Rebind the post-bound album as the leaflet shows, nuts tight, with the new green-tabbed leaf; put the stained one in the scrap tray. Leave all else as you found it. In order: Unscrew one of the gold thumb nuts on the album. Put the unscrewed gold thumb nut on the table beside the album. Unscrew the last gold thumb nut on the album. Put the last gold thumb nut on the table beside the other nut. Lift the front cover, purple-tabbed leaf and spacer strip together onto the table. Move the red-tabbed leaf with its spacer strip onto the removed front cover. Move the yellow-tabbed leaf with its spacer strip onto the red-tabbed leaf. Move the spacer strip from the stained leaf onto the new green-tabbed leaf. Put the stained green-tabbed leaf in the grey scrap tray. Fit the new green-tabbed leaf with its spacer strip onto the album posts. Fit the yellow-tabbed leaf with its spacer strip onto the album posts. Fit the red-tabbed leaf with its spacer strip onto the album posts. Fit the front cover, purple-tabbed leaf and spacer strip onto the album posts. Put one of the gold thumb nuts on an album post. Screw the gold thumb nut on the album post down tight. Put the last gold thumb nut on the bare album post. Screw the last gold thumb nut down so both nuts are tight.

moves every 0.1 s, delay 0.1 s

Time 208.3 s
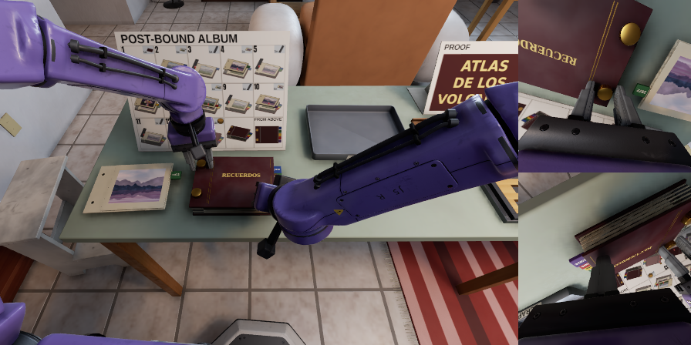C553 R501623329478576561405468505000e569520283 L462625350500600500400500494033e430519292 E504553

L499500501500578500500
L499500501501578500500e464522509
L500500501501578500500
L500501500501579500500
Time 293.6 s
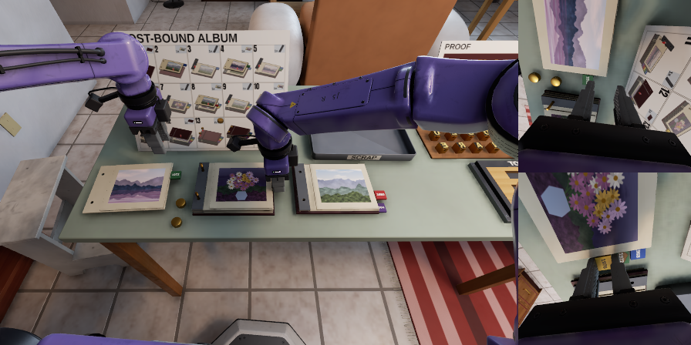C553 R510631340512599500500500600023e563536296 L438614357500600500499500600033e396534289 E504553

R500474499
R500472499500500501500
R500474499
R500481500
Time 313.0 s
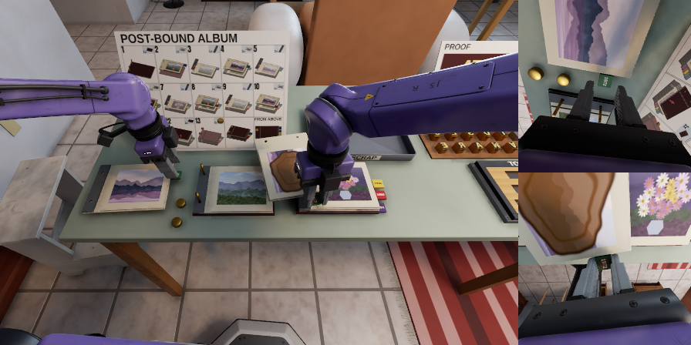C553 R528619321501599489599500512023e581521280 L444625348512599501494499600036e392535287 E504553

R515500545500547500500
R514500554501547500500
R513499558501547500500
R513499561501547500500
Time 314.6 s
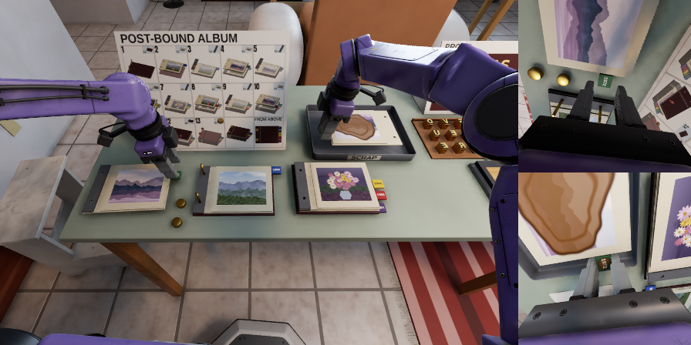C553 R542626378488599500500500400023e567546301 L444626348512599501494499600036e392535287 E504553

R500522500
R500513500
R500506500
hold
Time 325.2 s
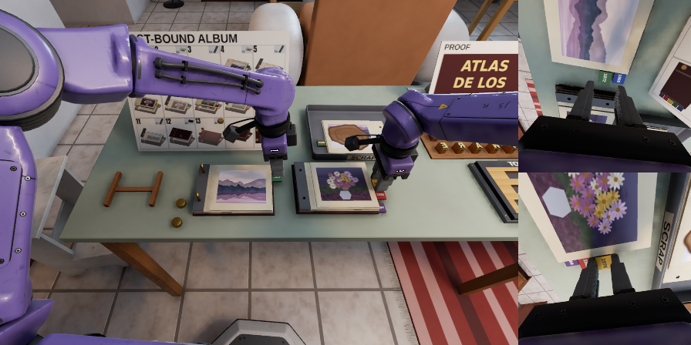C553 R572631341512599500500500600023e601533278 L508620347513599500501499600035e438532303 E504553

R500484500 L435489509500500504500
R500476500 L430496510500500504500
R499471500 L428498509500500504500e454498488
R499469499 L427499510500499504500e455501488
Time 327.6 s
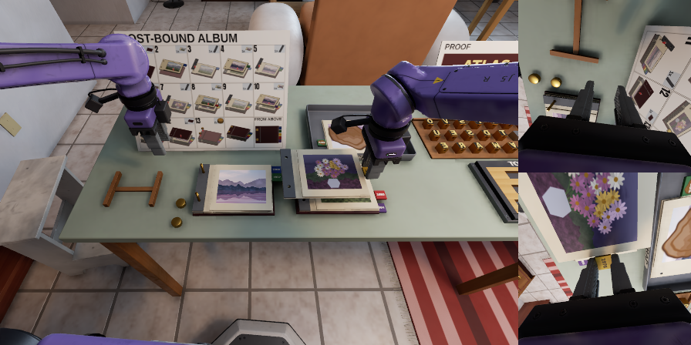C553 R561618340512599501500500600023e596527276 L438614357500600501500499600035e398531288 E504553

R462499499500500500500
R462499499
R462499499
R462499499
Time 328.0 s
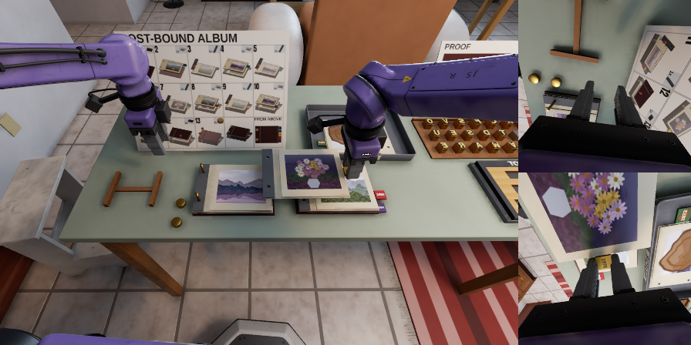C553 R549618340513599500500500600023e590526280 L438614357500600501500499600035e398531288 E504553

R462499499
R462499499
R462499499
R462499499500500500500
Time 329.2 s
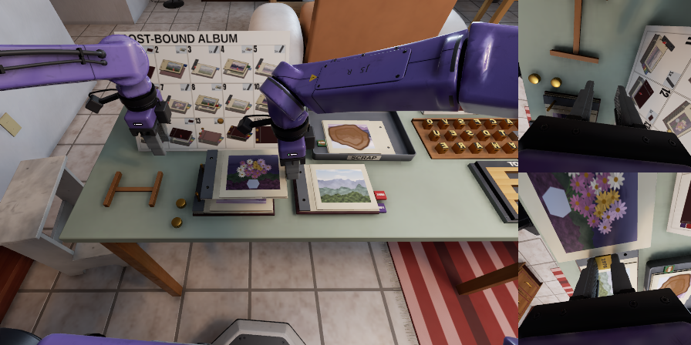C553 R515617340514599500500500600023e567528290 L438615357500600501500499600035e397532289 E504553

R483510500
R491510499
hold
hold
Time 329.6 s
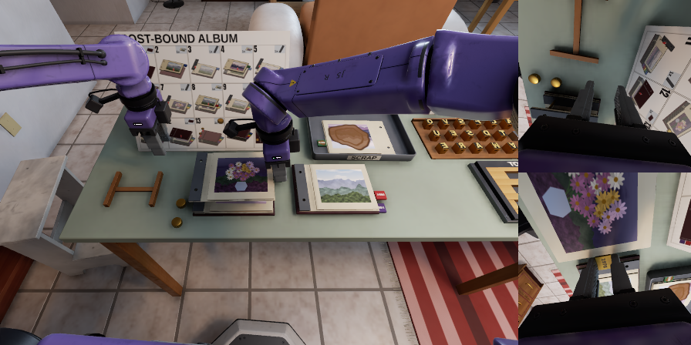C553 R510620340514599500500500600023e562530292 L438615357500600501500499600035e397532289 E504553

hold
R500500500
hold
hold
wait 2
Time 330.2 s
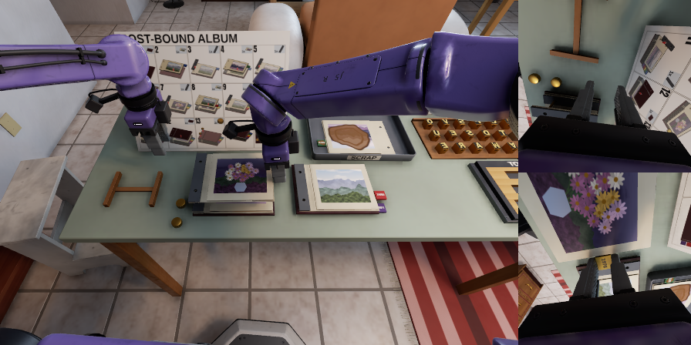C553 R510620340514599500500500600023e561530292 L438615357500600501500499600035e397532289 E504553

R501499500
hold
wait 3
R499502500
R499506500
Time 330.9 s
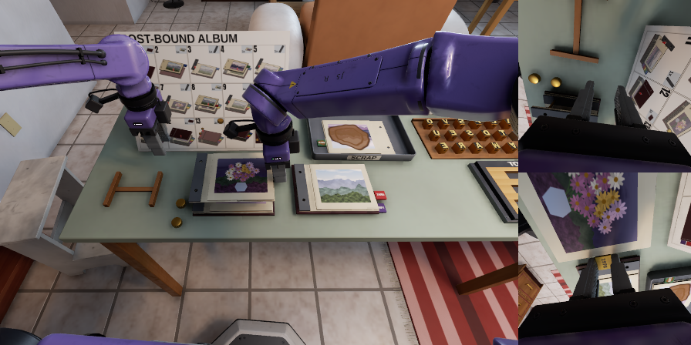C553 R510620340514599500500500600023e562530292 L438615357500600501500499600035e397532289 E504553

R499518500
R499528500
R500531500
R500526500
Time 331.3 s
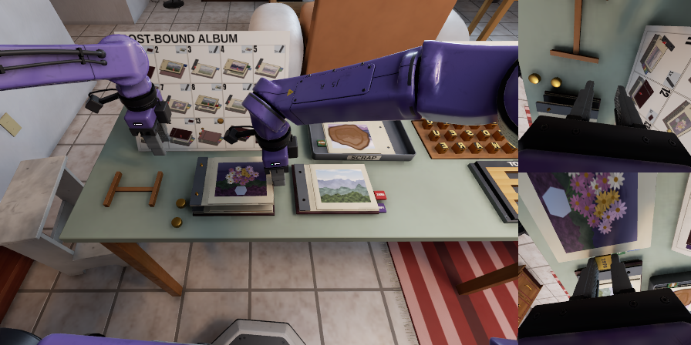C553 R510626340514599500500500600023e561532294 L438614357500600501500499600035e397532289 E504553

R500517499
R500510499
hold
hold
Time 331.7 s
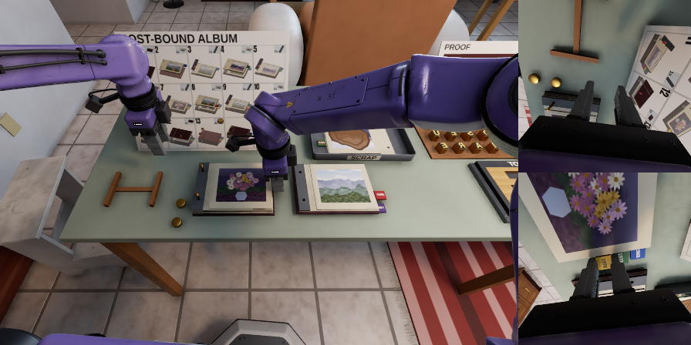C553 R509631340513599500500500600023e561535296 L438614357500600501500499600035e397532289 E504553

hold
R501502500500500498515
R501502500500500498512
hold
hold
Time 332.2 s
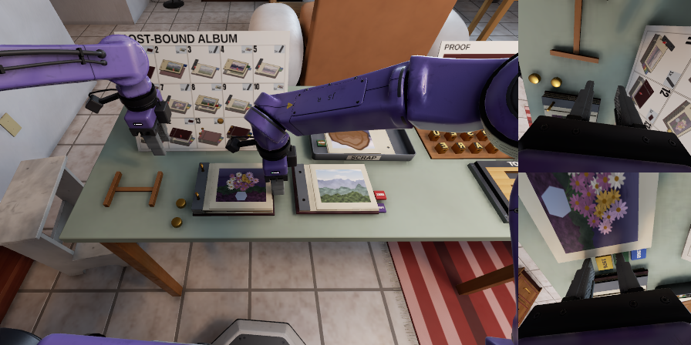C553 R510632340513599500500500600035e561536296 L438615357500600501500499600035e397532289 E504553

R500498500
R500487500
R502474500e502486490
R511462499
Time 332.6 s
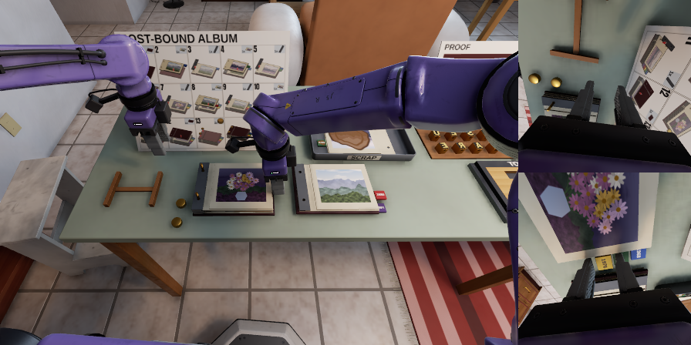C553 R510631340514599500500500600035e560535296 L438615357500600501500499600035e397532289 E504553

R524459497
R543468495500500501500
R560482493
R572493492
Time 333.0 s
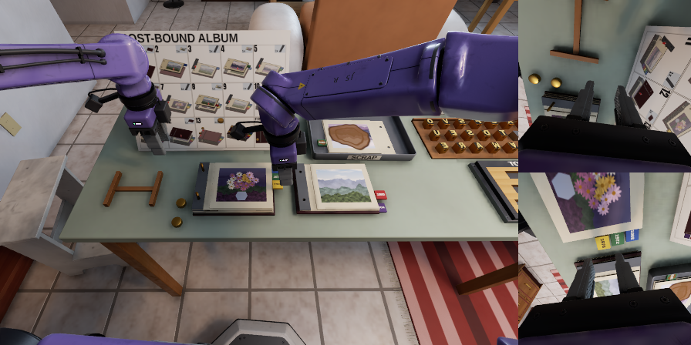C553 R515620339514599501500499600035e566529291 L439614357500600501500499600035e397532289 E504553

R577498492499500501500e555491474
R579499492e554493471
R580500491e552496468
R580500491e551499467
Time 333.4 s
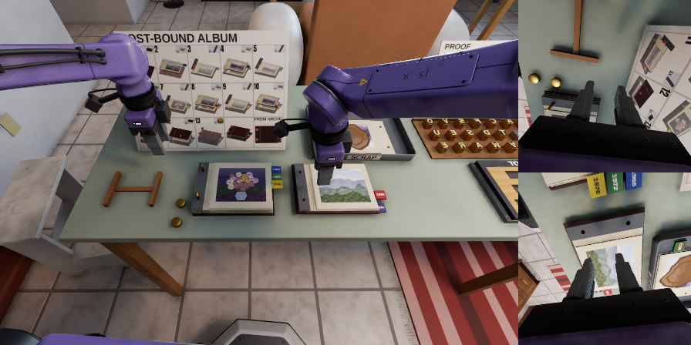C553 R537618337513599501500499600035e582525283 L438614357500600501500499600035e397532289 E504553

R579502491500500500500e548503466
R574506492499500501500e542506469
R565512492
R547521494
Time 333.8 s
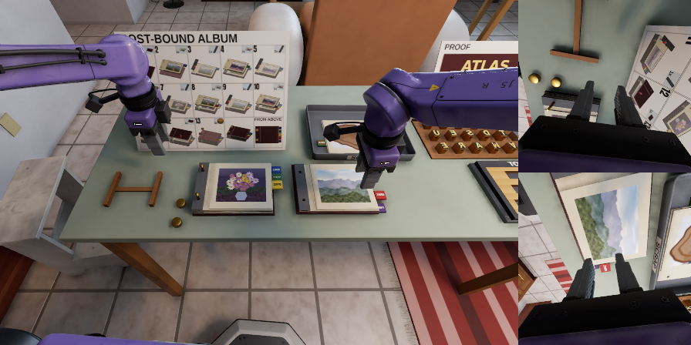C553 R560618335512599501500499600035e597526273 L438614357500600501500499600035e397532289 E504553

R528527496
R513524498500500499500
hold
hold
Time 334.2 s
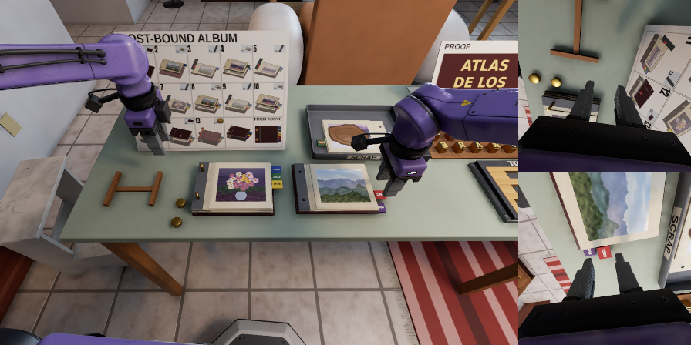C553 R572625333511599500500500600035e603529271 L438614357500600501500499600035e397532289 E504553

R501502500
hold
hold
R501508500
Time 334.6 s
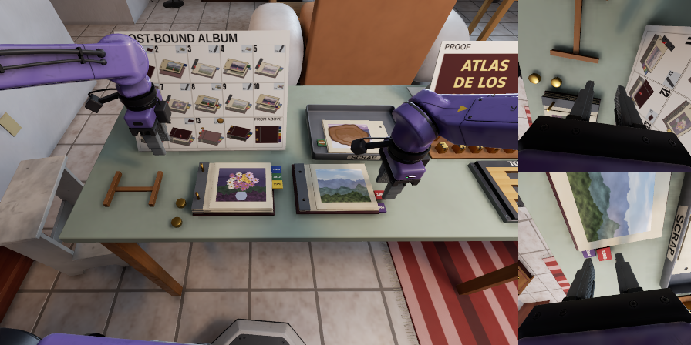C553 R572626333511599500500500600035e604530271 L438614357500600501500499600035e397532289 E504553

R501515500
R501520500
R501519500
R500514500
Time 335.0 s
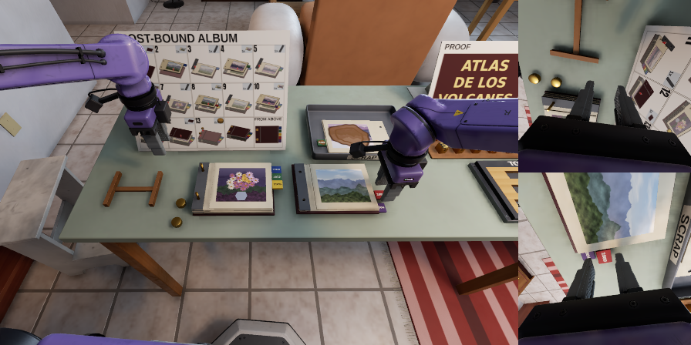C553 R573629333512599500500500600035e604531272 L438614357500600501500499600035e397532289 E504553

R500509500
hold
hold
hold
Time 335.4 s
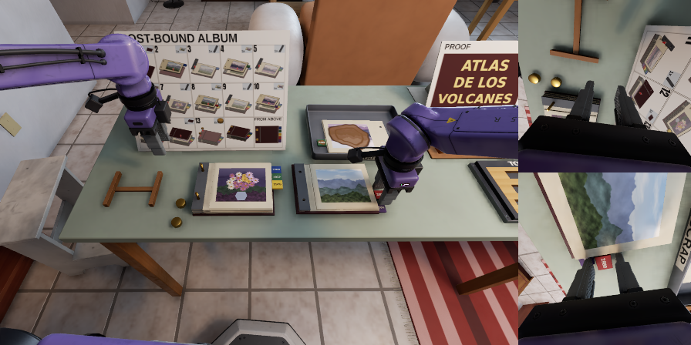C553 R573633333512599500500500600035e604532274 L438614357500600501500499600035e397532289 E504553

R500500500500500500478
hold
hold
hold
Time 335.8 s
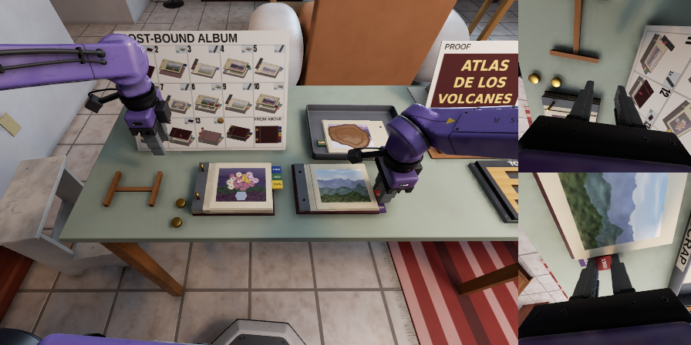C553 R573633333511599500500500600023e604532274 L438614357500600501500499600035e397532289 E504553

R500499500
R500492500
R500485500
R500479500
R500476500
R500474500
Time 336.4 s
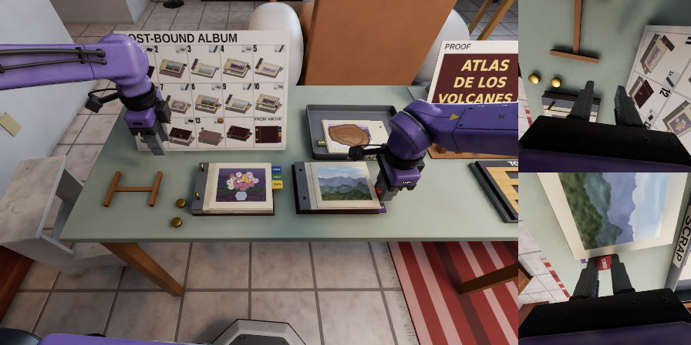C553 R573630333512599500500500600023e604531273 L438614357500600501500499600035e397532288 E504553

R500474500
R499474500
R499476499
R499482500
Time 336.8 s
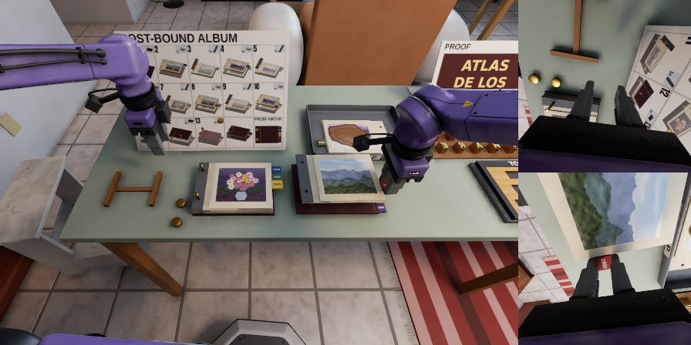C553 R573623333512599500500500600023e604529269 L438614357500600501500499600035e397532289 E504553

hold
R500495500
hold
hold
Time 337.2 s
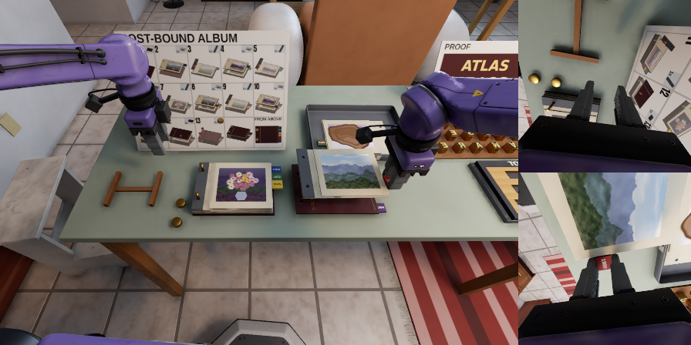C553 R573618333512599500500500600023e604527268 L438614357500600501500499600035e397532289 E504553

hold
hold
R500500500500500501500
R500500499
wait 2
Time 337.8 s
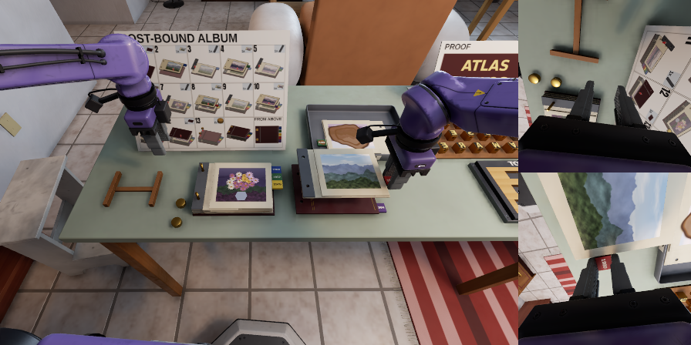C553 R573618333511599500500500600023e604527267 L438614357500600501500499600035e397532289 E504553

hold
R499499500
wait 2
R489500500
R478499499
R468499499500500500500
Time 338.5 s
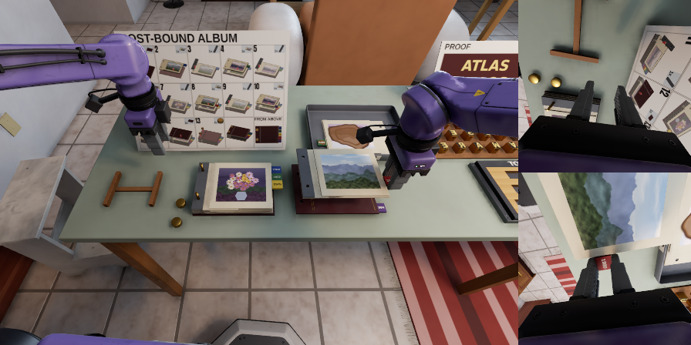C553 R572618333511599500500500600023e604527268 L438614357500600501500499600035e397532289 E504553

R463499499e480493515
R462499500
R462499500
R462499499
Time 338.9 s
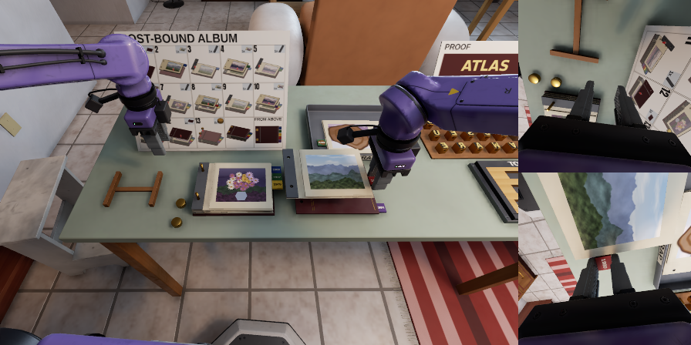C553 R562618333512599500500500600023e599526272 L438614357500600501500499600035e397532289 E504553

R462498499
R462499499500500500500
R462499499
R462499500
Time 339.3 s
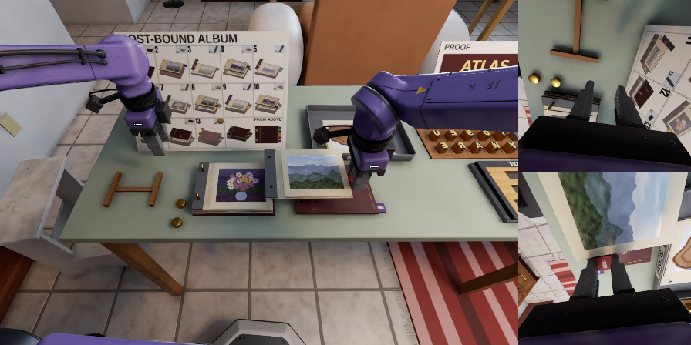C553 R551618333512599500500500600023e593525276 L438615357500600501500499600035e397532289 E504553

R461499500
R462499500
R462499499
R462498499501500500500
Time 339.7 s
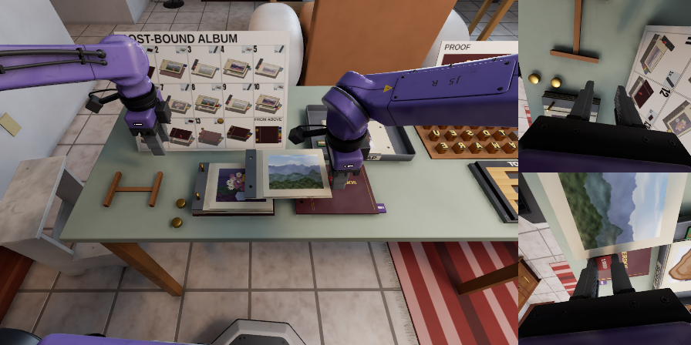C553 R540618333513599500500500600023e586525281 L438615357500600501500499600035e397532289 E504553

R462499499e472499511
R462499499
R462499499500500500500
R462499499
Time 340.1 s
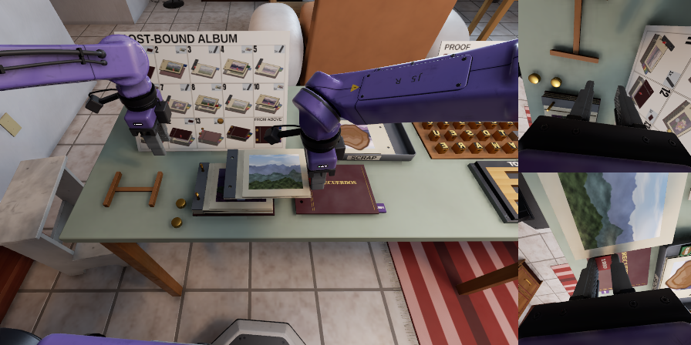C553 R528618333513599500500500600023e578524284 L438615357500600501500499600035e397532289 E504553

R462499499
R463500499
R465501499
R473506499
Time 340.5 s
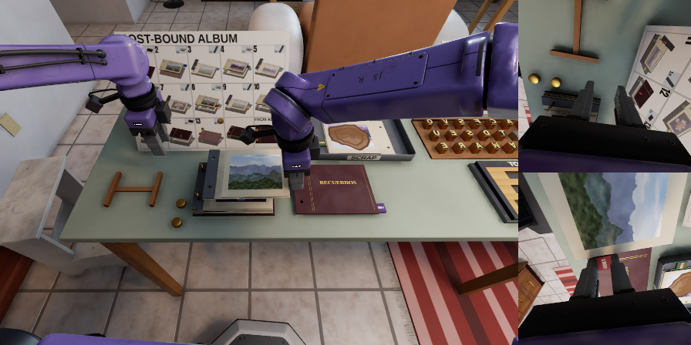C553 R517617333514599500500500600023e569525288 L438615357500600501500499600035e397532289 E504553

R482510500
R491510500
hold
hold
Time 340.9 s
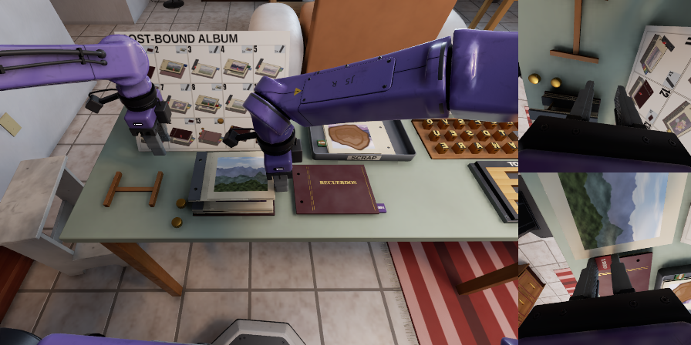C553 R510620333514599500500500600023e564527290 L439615357500600501500499600035e397532289 E504553

hold
hold
R500501500
R500502500
R501504500
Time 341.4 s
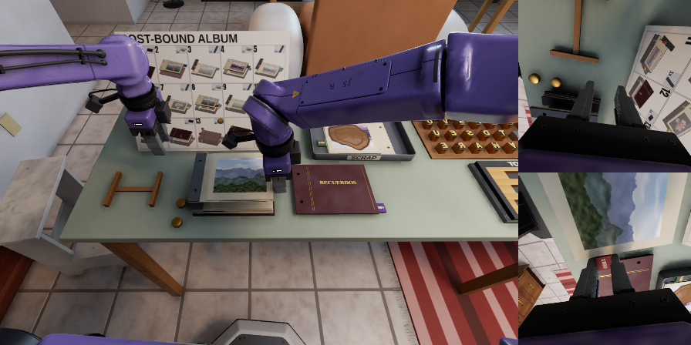C553 R510620333514599500500500600023e564528290 L438615357500600501500499600035e397532289 E504553

R500507500
R500519500
R500529500e493511508
R501528500500500500500e493511508
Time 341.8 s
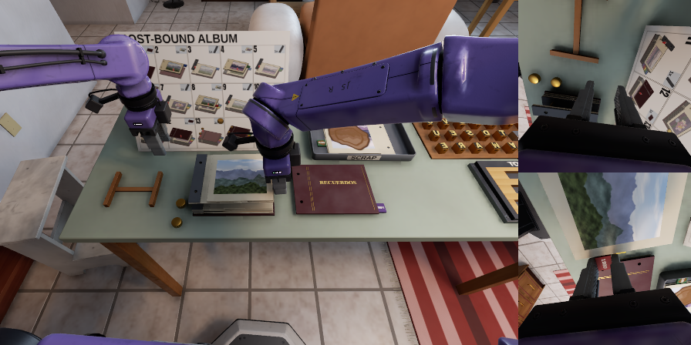C553 R510623333514599500500500600023e564529291 L438615357500600501500499600035e397532289 E504553

R500519500
hold
hold
hold
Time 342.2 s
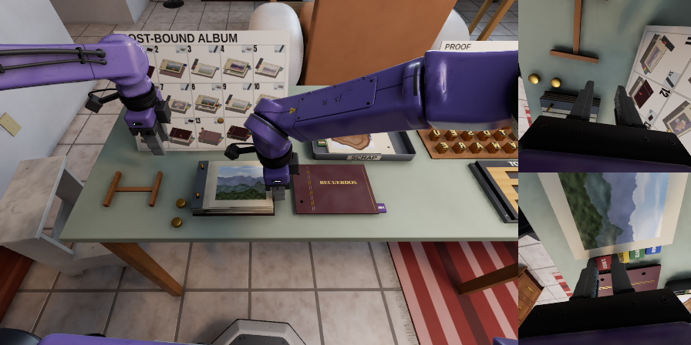C553 R510629333513599500500500600023e563531293 L438614357500600501500499600035e397532289 E504553

hold
R501501500500500498515
R501500500500500498512
hold
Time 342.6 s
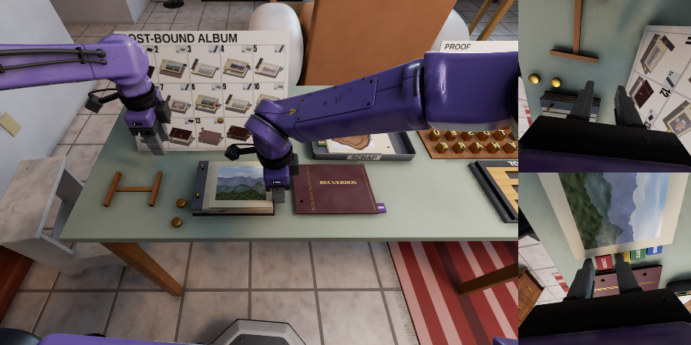C553 R510630333513599500500500600038e563531293 L438614357500600501500499600035e397532289 E504553

hold
R500498500
R500489500
R502477499500500500507
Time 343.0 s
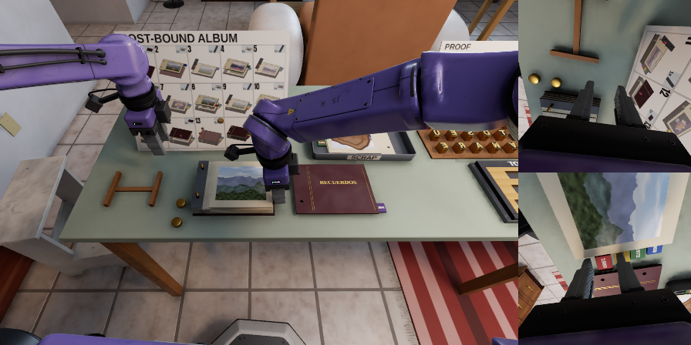C553 R510629333514599500500500600037e562531293 L438614357500600501500499600035e397532289 E504553

R511468498
R523465497
R541472496
R555483494500500501500
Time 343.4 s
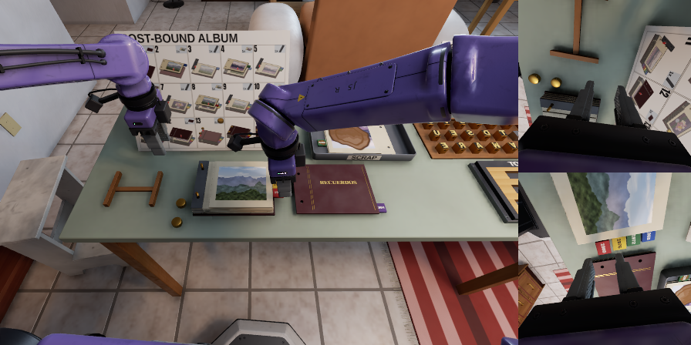C553 R513621332514599500500500600035e565528290 L439614357500600501500499600035e397532289 E504553

R566492493e550489475
R571498492e551492473
R572499492e550494471
R572500492e549498469
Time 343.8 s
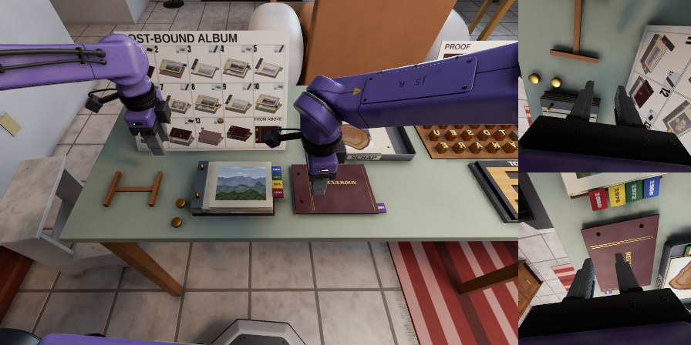C553 R532618330513599500500500600035e579524283 L438614357500600500500500600035e397532289 E504553

R572500492500500500500e548501467
R573501492e545503465
R572501492e543505464
R569504492499500500500e538507466
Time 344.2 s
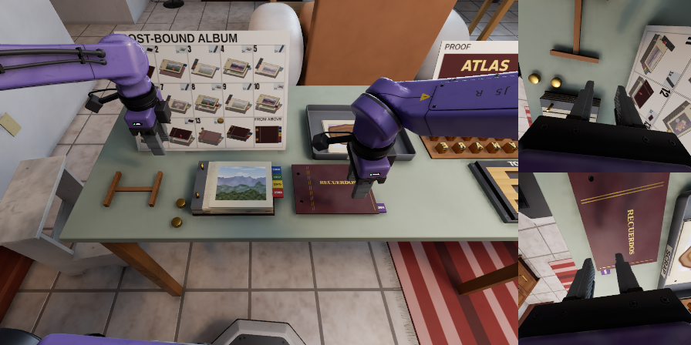C553 R554617328512599501500499600035e594524273 L438614357500600501500499600035e397532289 E504553

R556513493e530510477
R541523495499500500500e520511489
R524531497
R513533499
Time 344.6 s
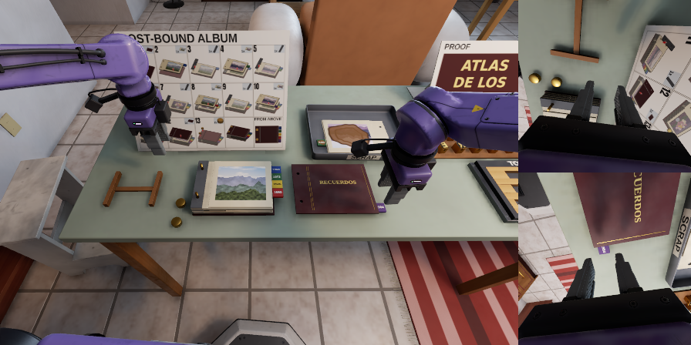C553 R570621326511599500500500600035e605526265 L438614357500600501500499600035e397532289 E504553

R505525499
hold
hold
hold
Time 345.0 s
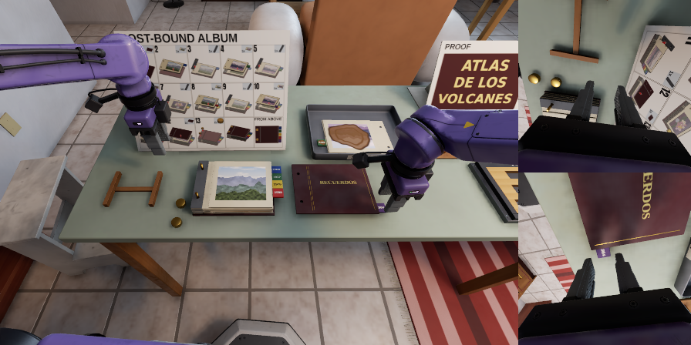C553 R572629326512599500500500600035e606529267 L438614357500600501500499600035e397532288 E504553

hold
hold
R500508501
R500515500
R500520500
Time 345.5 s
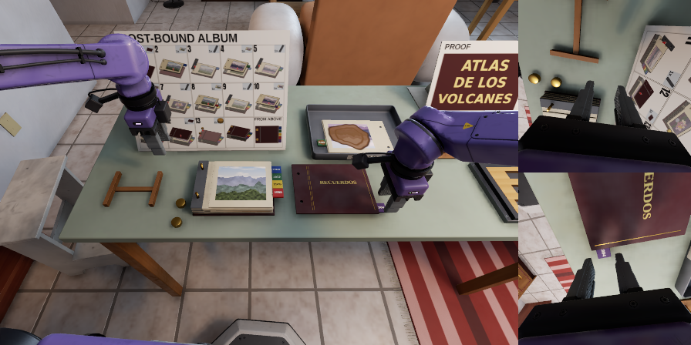C553 R572629326512599500500500600035e606529268 L438614357500600501500499600035e397532289 E504553

R500520500
R501515500
R500510500
hold
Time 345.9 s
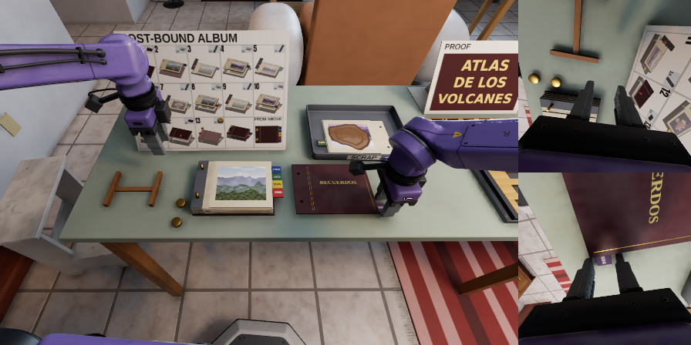C553 R572635326512599500500500600035e606531271 L438614357500600501500499600035e397532288 E504553

hold
hold
R500500500500499500478
hold
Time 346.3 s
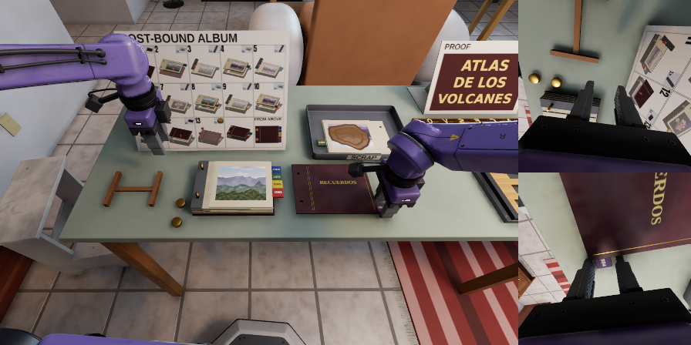C553 R572636326512599500500500600035e606532271 L438614357500600501500499600035e397532289 E504553

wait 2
R500499500
R500492500
R500483500
R500475500
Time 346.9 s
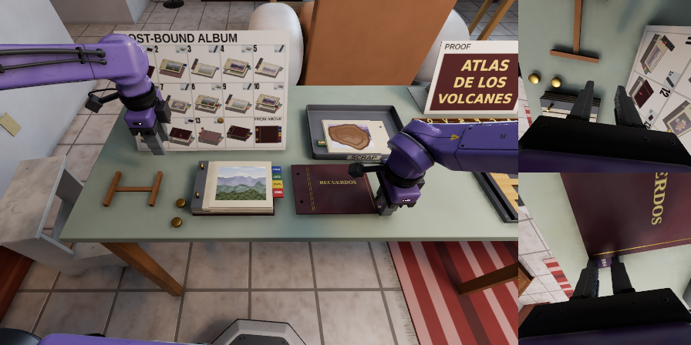C553 R572636326512599500499500600023e606532271 L438614357500600501500499600035e397532289 E504553

R499470500501500501500
R499468499
R500468500
R500469500
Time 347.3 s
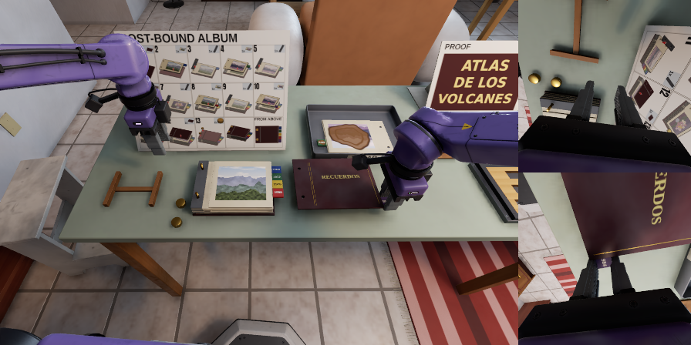C553 R572628326512599500499500600023e606529267 L438614357500600501500499600035e397532289 E504553

R500471500
R500478500
hold
hold
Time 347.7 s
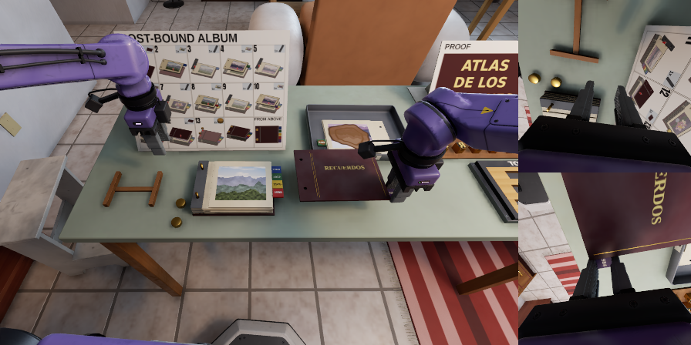C553 R572619326512599500499500600023e606527263 L438614357500600501500499600035e397532289 E504553

hold
hold
R488499500
R478499499
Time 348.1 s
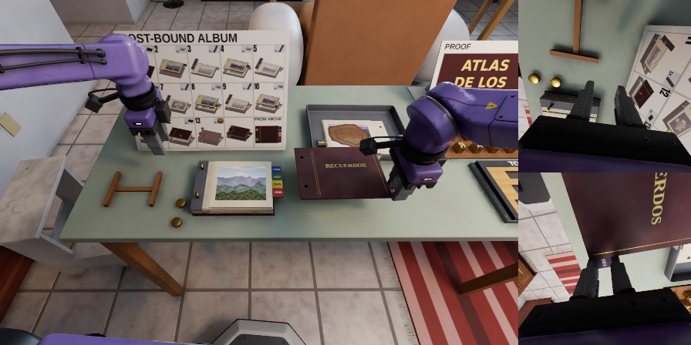C553 R573618326512599500499500600023e606526262 L438614357500600501500499600035e397532288 E504553

R468499499e485494513
R464498499
R462498500501500502500
R462498499
